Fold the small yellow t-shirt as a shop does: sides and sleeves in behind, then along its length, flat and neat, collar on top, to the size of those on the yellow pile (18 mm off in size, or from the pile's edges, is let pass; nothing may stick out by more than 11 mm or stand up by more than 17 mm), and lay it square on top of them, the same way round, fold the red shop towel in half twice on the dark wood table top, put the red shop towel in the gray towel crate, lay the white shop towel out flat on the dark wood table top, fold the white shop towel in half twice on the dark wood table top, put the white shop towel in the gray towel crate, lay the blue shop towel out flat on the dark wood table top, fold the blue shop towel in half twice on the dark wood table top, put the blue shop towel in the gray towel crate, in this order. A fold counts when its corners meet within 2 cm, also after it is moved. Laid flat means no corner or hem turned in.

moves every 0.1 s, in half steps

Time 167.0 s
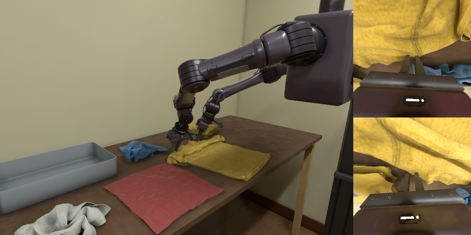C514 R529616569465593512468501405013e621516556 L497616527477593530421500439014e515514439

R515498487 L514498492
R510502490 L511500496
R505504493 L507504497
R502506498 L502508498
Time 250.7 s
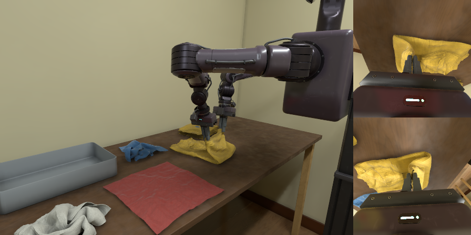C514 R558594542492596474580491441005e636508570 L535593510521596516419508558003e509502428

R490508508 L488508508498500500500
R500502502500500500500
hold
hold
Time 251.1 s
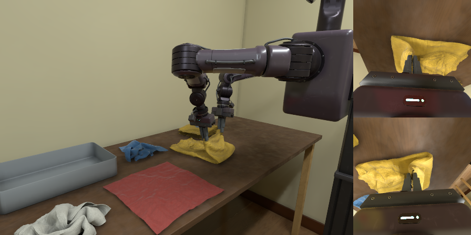C514 R558595543492596474580491441005e634508570 L534594510521596516419508558003e509503430

R502498498
hold
B505501500
B515503500
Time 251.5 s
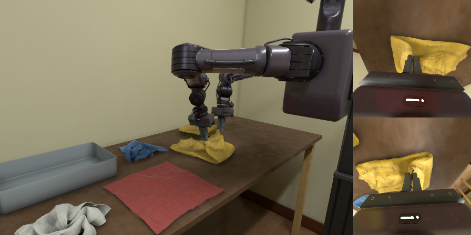C514 R557594543492596474580491441005e634508570 L534594511521596516419508558003e508503430

B525504500
B533505500
B539507500
L502500500500500498500 B541507500
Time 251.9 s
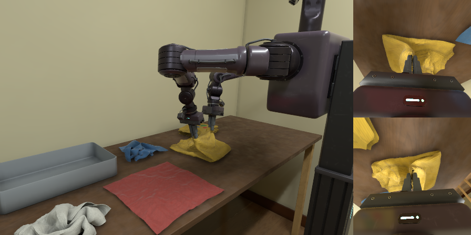C514 R544595553492596474580491441005e622509578 L520594521521596516419509558003e497503439

B539507500
B535506500
L507494495 B528505500
B519503500
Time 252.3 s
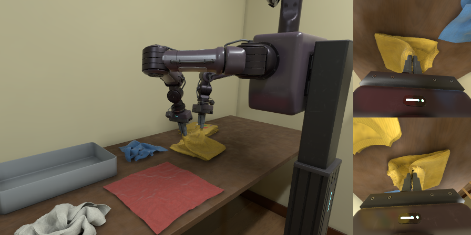C514 R532595561492596474580491441005e610508587 L509594529522596516419509558003e484503447

B509501500
hold
hold
hold
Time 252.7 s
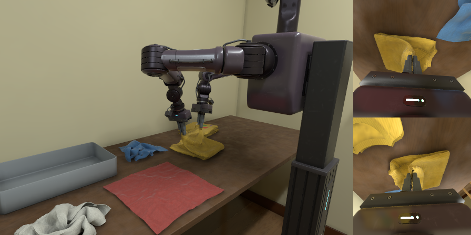C514 R532594562492596474580491441005e608508589 L509594529522596516419508558003e483503448

hold
hold
hold
hold
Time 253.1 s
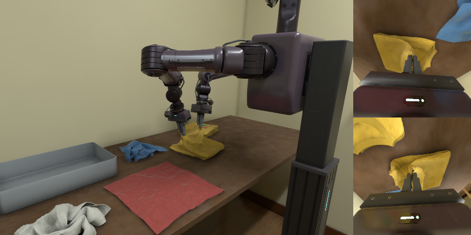C514 R531595562492596474580491441005e608508588 L508594530522596516419509558003e483503449

hold
hold
hold
R495504503 L495504503
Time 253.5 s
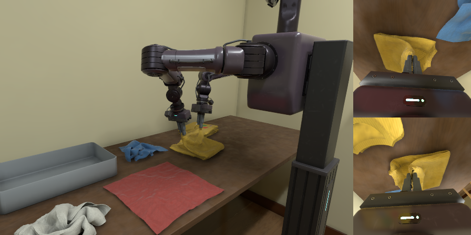C514 R531595562492596474580491441005e608508589 L508594530522596516419509558003e483503449

R489510506498500498500 L486512508498500498500
R482518507496500497500 L480520510497500495500
R478524508496498497500 L475524513
R479528512499498496500 L477528514496500497500
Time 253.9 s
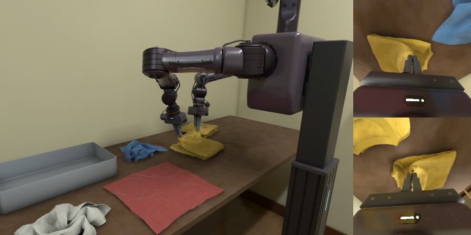C514 R527599564495596472581488442005e603510586 L503599532524596514419512558003e483505452

R480528510498500498500 L479530512496500497500
R484530509498500500500 L484532511498500498500
R488534510 L486534510
R488536510 L488536510
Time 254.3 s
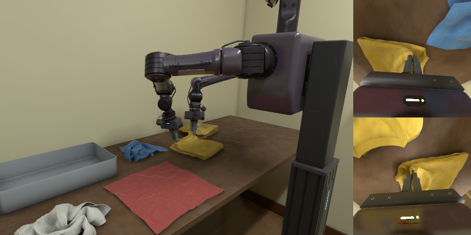C514 R522607567495596471581486442005e596513581 L499607535526596513419514558003e484508457

R488536510 L488536508
R493532507 L493532507
R495522505 L495522505
R502512502 L500510502
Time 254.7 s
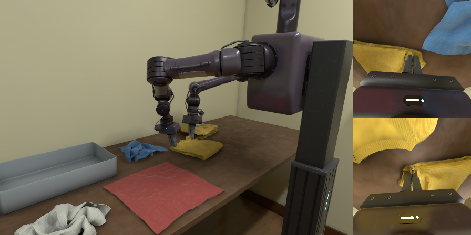C514 R520613568496596471581486442005e592517577 L497613537526596513420514558003e486512461

R504502499
L502498498
hold
hold
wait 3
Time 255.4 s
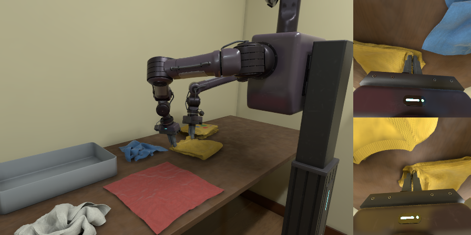C514 R520613568495596471581487442005e592517577 L497613536526596513419514558003e486512461

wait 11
R502498500500500500504 L500498500500500500510
R500498502500500500515 L498496502500500500517
R495496503 L497496504
R495496503500500500529 L495496505500500500530
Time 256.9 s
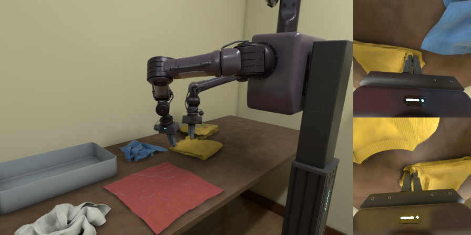C514 R519613569496596471581486442013e591517576 L496613537526596513419514558003e486512461

R495496505 L493494505
R495494505500500500513 L493494505500500500528
R497494504 L497494506
R500496502 L500496502
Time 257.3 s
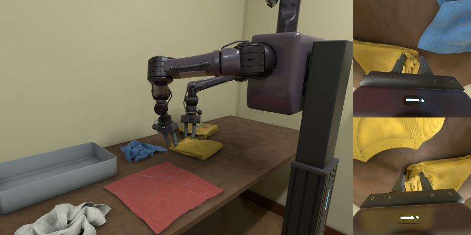C514 R518612570496596471580486442041e589516575 L494612538526596513419514558040e486512462

hold
hold
L502498500
hold
hold
L502498498
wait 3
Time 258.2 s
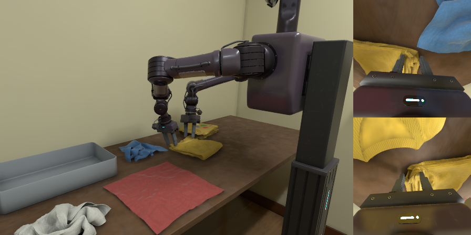C514 R517612570496596471580486442041e588516574 L494612539526596513419514558040e486511463

R507498497
hold
hold
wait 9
R504502499 L502504498
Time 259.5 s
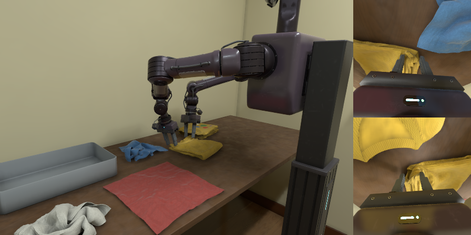C514 R518612570496596471580486442041e589516575 L494612539526596513419514558040e486511463

R504508499 L502508498
R504512499 L502510500
R504510499 L502510500
R504510499 L502512498
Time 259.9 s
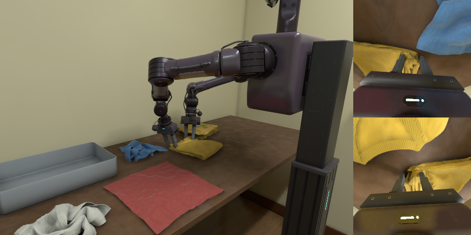C514 R518614570496596471580486442041e588518574 L494614539526596513419514558040e487513463

R502510498 L502510498
L502506498
R504500499
hold
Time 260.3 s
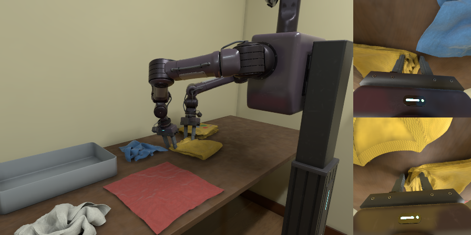C514 R518616570496596471581486442041e587519573 L494616539526596513419514558040e487514464

hold
hold
L502498500
R504502499 L502500500
R505504497 L504502501
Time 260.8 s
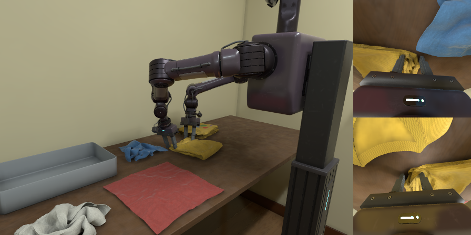C514 R518616570496596471580486442041e587519573 L494616539526596513419514558040e487514464

R503504496
R503504496 L502502498
R505504497 L502502498
hold
hold
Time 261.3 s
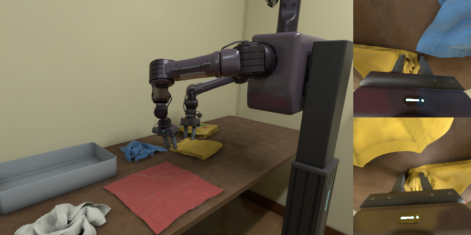C514 R518617570496596471580486442041e587519572 L494617539526596513419514558040e487514464

hold
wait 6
R503502496500500500492 L502500500500500500492
hold
R505502497 L504500499
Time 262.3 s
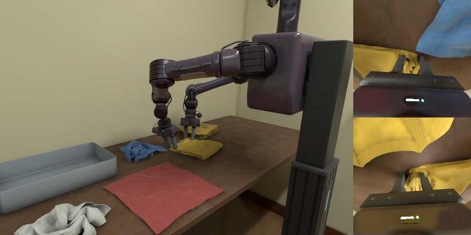C514 R517617570496596471580485442041e586519572 L494617539526596513420514558040e487514465

hold
hold
hold
L500500500
hold
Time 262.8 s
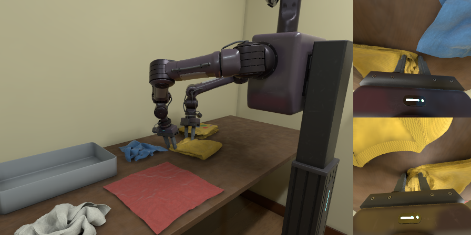C514 R518617570496596471580485442033e586519572 L494617539526596513420514558032e487514464

R502504498502500502491 L502500500500500502490
R505502497 L502500498502500502490
R507502495500500500490 L505500497502500500492
R509504494500500500500 L507500495
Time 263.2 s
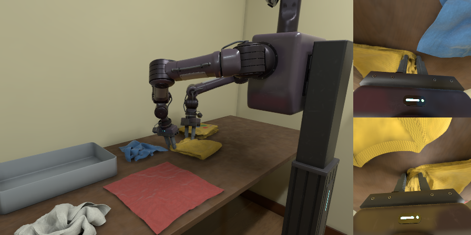C514 R518617570496596471580486442033e587519573 L494617539526596514419514558023e487514464

R511502494 L509500494500500500490
R511502494 L511500494
R512502492 L511500494
R512502492500500500490 L509502494500500500493
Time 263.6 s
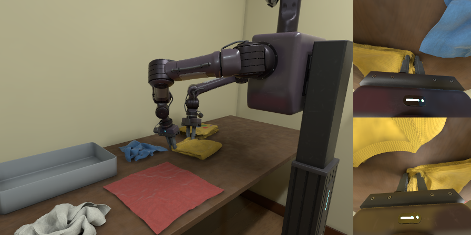C514 R519616568496596471580486442021e589519574 L496617538526596514419513558008e486514462

R511504494500500500490 L509502494500500500493
R511504494500500500490 L507504493
R509504494500500500493 L509504494498500500500
R509504496500500500494 L509504494
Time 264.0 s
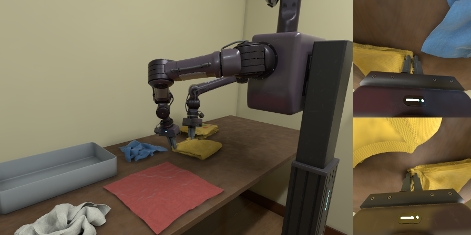C514 R520616568496596471580486442006e591519576 L497617537526596514419514558007e486514462

hold
hold
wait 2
R507496497502500500490 L507494495500500502500
R509486498504500503500 L508484491
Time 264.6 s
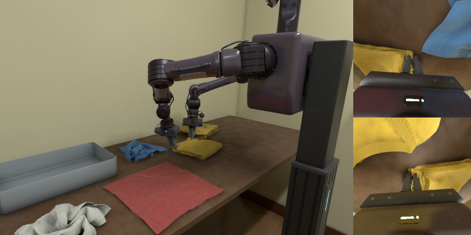C514 R521616567496596471580486442005e592519577 L497616537525596514419513558007e486514461

R511474496503500505500 L510472492501500504500
R511464496503500505500 L512462492503500505500
R511458494503498505500 L512456490505502505500
R512458492505500505500 L512456490503500505500
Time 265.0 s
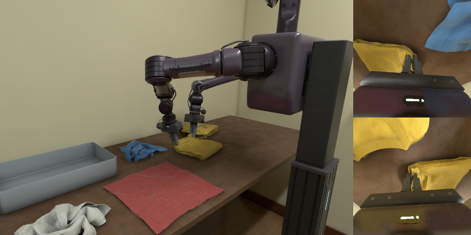C514 R522609567492596474581491442005e598516582 L499609535522596516419509558007e484511456

R514460490505500505500 L512458490503500507500
R514460490503500507500 L514462492503500507500
R512466492501500504500 L511468494503500505500
R511478494502500502500 L511478494
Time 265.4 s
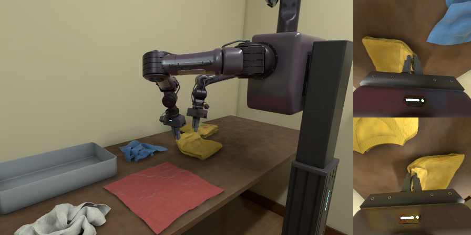C514 R525601565489597477581496442005e604512586 L501601533518597518419504558007e483507451

R507488497 L507488497502500500500
hold
hold
hold
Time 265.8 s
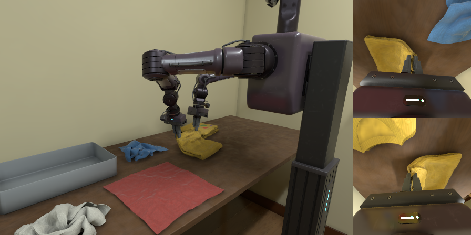C514 R525600565488597477581496442005e605512587 L502599533518597519419504558007e483507450

L502498498
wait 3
R500500500
hold
R502498498
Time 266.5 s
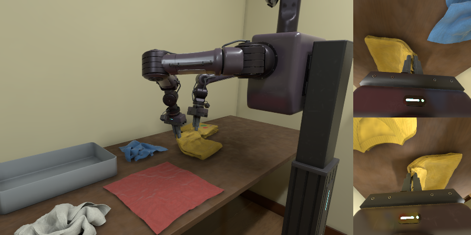C514 R525600565488597477581496442005e605512586 L502599533518597519419504558007e483507450

hold
hold
hold
R505486497502500502500 L507486495500500502500e499488504
R509470494e509486506 L512470492
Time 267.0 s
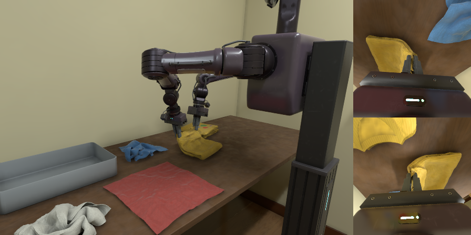C514 R525598564487597478581497442005e605512587 L502598533518597519419503558007e483506450

R516452491e511472508 L517452487502500502500
R521442488502500502500 L521442484
R523440484 L523440484502500502500
R521440484502500502500e517458509 L525440487502500502500
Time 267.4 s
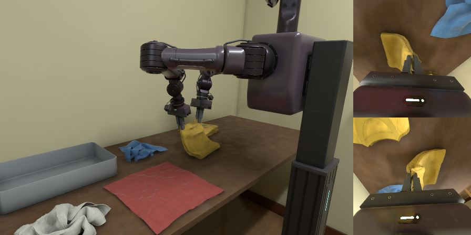C514 R529586562486597479581499442005e610506590 L507585529516597520419501558007e482500445

R523442484e517454509 L523442486
R526442483502502502500e520456504 L521442484500502502500
R528444481500506500500e523458507 L523444484500506502500
R530444479500508500500e522464504 L525444485500510502500
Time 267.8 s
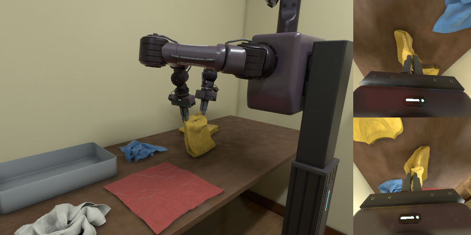C514 R535573558484597480580500439005e615496591 L511573526515597520421500561007e482495442

R533446478500510500500e524462503 L525446485500510500500
R533448478500510500500e524460501 L523448484498510500500e504462499
R536450474498510500500e524470501 L524450482498510500500e508456500
R536450474500510500500e524470501 L523450484498510502500e507460497
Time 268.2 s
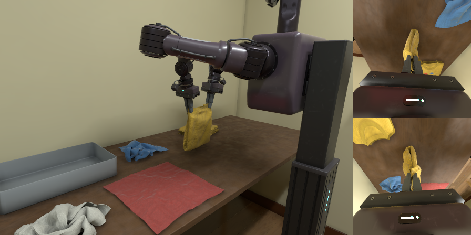C514 R542562553483597481575500433005e622488592 L516562523516597518425500567007e483488440

R531460477500508500500e521466498 L521460488500508502500e507470497
R524472482e515476497 L514472490500506500500e506476501
R512486492e506490499 L507486495
R502496498500502500500
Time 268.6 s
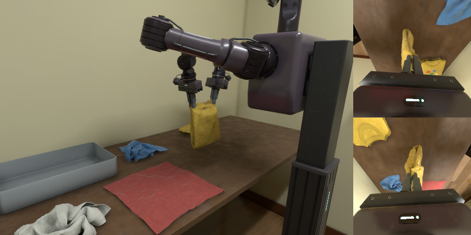C514 R546557550482597481573500432005e626483592 L518557521517597517428500569007e485483439

R500500500 L502500500
hold
hold
hold
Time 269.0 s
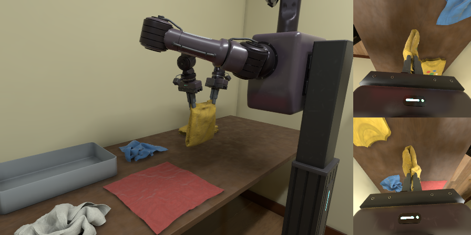C514 R545557550482597482572500431005e626483592 L518557521517597517428500569007e484483439

hold
L502496498
hold
hold
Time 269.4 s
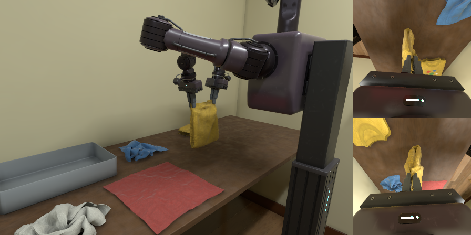C514 R545557550482597482572500431005e626483592 L518557521517597517428500569007e485483439

hold
hold
hold
hold
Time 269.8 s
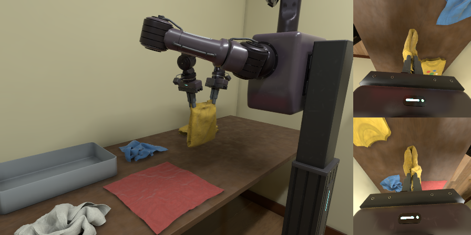C514 R545557550482597482572500431005e626483592 L518557521517597517428500569007e485483439

hold
hold
hold
hold
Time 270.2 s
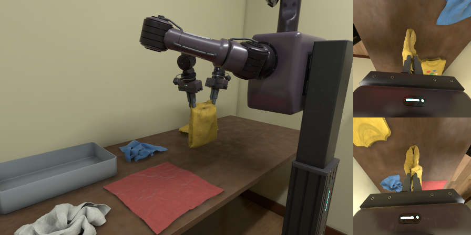C514 R545557550482597482572500431005e626483592 L518557521517597517428500569007e485483439

hold
hold
hold
hold
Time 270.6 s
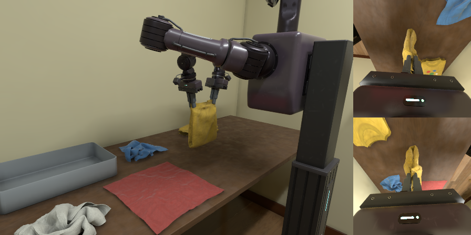C514 R545557550482597482572500431005e626483592 L518557521517597517428500569007e485483439

hold
hold
hold
hold
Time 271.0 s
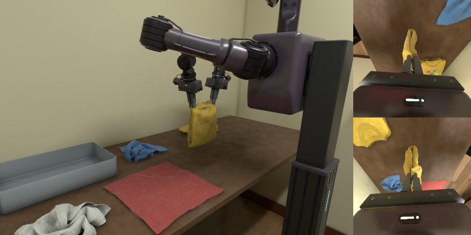C514 R545557550482597482572500431005e626483592 L518557521517597517428500569007e485483439

hold
hold
hold
hold
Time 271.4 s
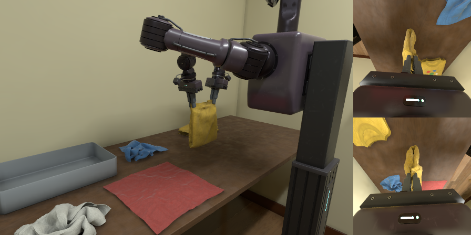C514 R545557550482597482572500431005e626483592 L518557521517597517428500569007e485483439

hold
hold
hold
hold
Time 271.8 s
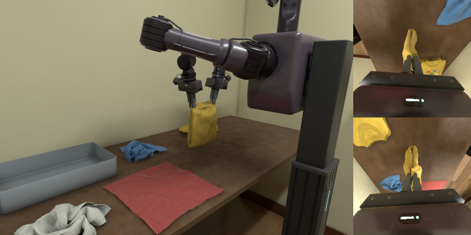C514 R545557550482597482572500431005e626483592 L518557521517597517428500569007e485483439

hold
B500501498
B500503491
B500507479
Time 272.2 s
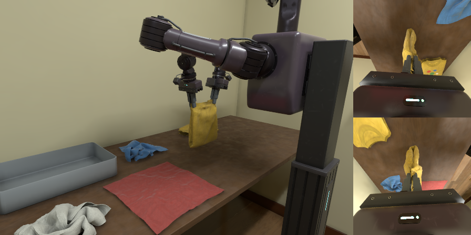C514 R546557551482597482571500430005e627483591 L519557523517597517429500570007e484483440

B500511466
B501515454
B501519445
B501521437
